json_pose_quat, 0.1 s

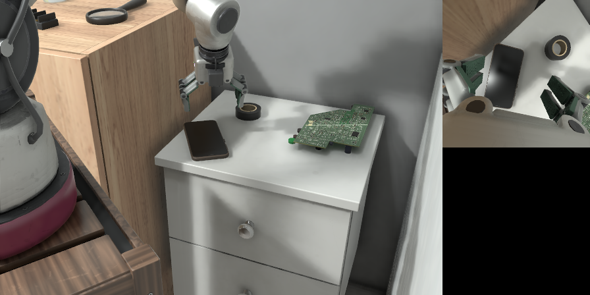R 782 307 93, 15 30 -94, 91 -42 1, 112. Camera 247 -569 562, 46 73 -50, 84 -54 -1
{"arm": {"position": [0.782, 0.307, 0.093], "rotation": [0.088, -0.830, -0.531, -0.149], "gripper": 0.112}}

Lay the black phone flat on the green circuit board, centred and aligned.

{"arm": {"position": [0.765, 0.316, 0.073], "rotation": [0.095, -0.817, -0.550, -0.145]}}
